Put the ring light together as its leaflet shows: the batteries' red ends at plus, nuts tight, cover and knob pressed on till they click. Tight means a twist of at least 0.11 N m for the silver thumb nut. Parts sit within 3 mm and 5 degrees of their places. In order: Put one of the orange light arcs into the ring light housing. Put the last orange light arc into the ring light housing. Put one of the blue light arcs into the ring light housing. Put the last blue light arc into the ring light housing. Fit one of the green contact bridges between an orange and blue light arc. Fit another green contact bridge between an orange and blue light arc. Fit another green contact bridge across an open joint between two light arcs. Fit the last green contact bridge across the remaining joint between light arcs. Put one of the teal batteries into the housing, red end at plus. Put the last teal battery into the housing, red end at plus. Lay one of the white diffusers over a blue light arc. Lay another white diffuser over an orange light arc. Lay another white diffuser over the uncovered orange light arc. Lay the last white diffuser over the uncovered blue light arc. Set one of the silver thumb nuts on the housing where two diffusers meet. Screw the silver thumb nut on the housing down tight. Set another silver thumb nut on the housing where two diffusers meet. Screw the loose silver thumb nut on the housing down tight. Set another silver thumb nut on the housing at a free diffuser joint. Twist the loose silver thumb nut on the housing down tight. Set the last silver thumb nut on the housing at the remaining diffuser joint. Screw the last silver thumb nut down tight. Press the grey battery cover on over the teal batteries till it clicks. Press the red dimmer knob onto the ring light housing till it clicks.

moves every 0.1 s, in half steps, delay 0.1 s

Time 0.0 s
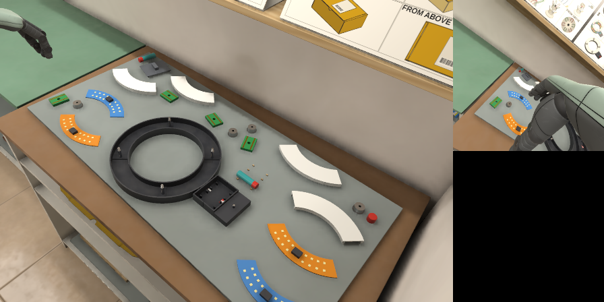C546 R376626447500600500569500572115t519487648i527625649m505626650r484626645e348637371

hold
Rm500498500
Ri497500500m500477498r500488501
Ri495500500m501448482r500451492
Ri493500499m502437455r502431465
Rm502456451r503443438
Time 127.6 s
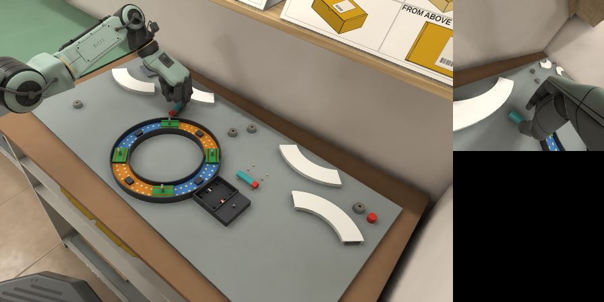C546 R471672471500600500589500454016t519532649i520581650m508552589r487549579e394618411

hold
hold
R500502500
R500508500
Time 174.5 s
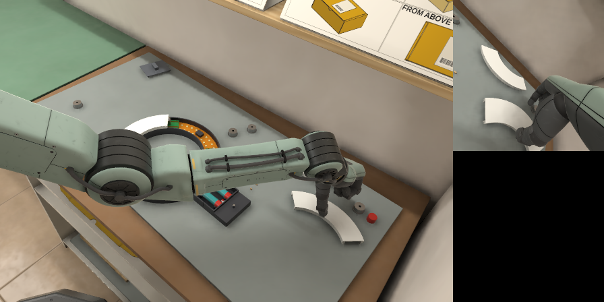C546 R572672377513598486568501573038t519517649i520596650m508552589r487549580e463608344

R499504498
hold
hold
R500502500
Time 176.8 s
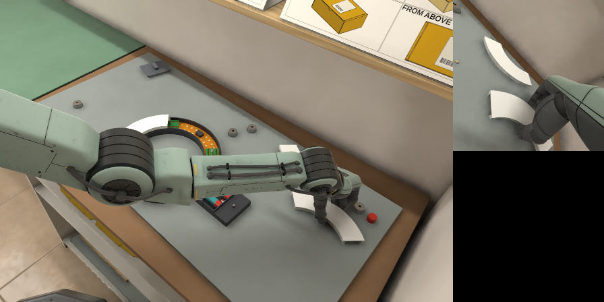C546 R572679376514598487568500573028t520524648i519589650m508552589r487548579e464607344

R498498501t502529493i504471492m500500496
R498490501t503530493i505470492m500500496r500500497
R499478503t503530492m500500496r500500497
R494454507m500500496r500500497
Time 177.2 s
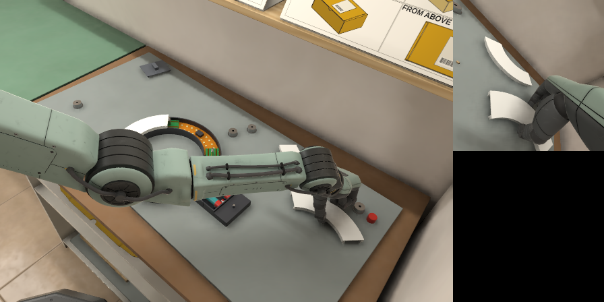C546 R572678376514598487568500573026t520525648i520587650m508553583r487549575e463608344

R482438515m500500496r500501497
R463444531m500500496r500501497
R442462545500502500500
R426480560m500501497r500501497
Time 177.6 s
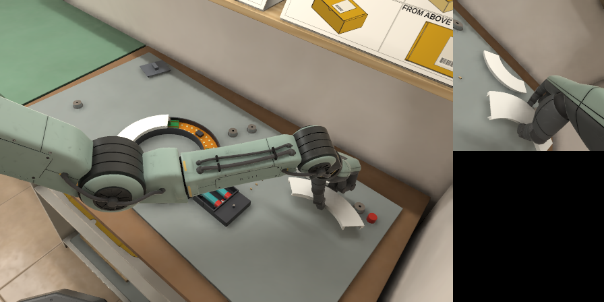C546 R566666381514598487569500573025t520525648i521588650m508553578r487550571e455616346

R412492572
R402498580
R400500581r500501499
R400500581
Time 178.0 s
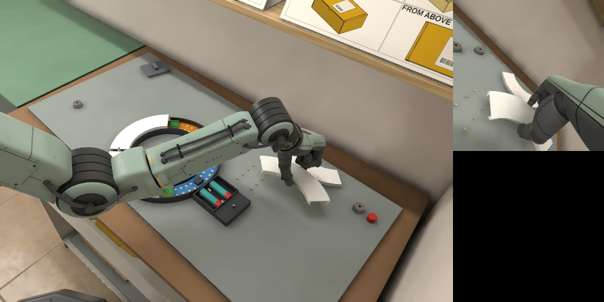C546 R549665395515598487569499572026t520525648i521588650m508554576r487550568e443625350

R400502581
R401502583
R401500583
R400500581
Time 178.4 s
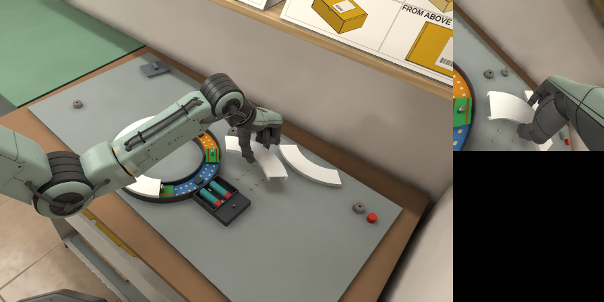C546 R524665415515598487569499572026t520525648i521588650m508554576r487551568e426634356

R400500581
R403500577
R409500575
R422502564
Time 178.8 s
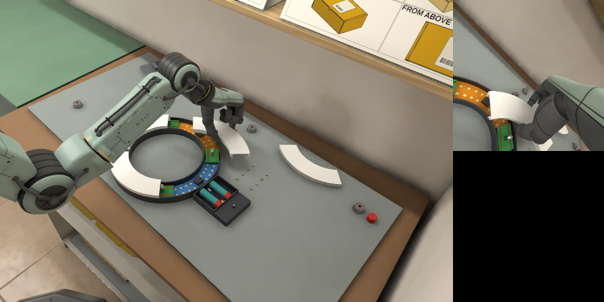C546 R502665433514598487569500572026t520525648i521588650m508554576r487551568e416637361

R441504548
R464508529
R482512513
R493512505
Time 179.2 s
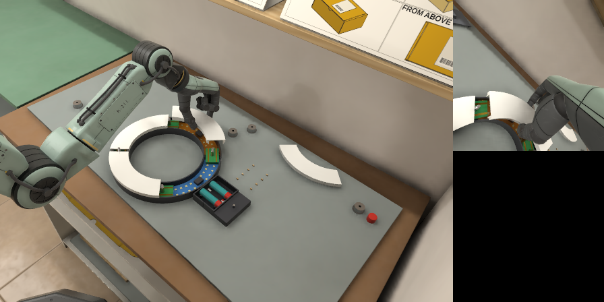C546 R491666442514598487569500572026t520525648i521588650m508554576r487551568e412637363

hold
R500502500t504530492i503470492
hold
hold
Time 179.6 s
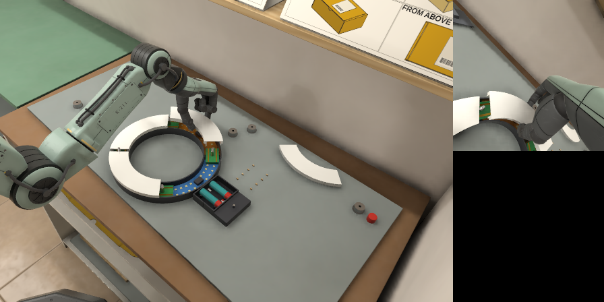C546 R490667442514598487569500572026t520525648i519588650m508554576r487551568e412637363

hold
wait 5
R500502500499498503500
R501504497
R501508497
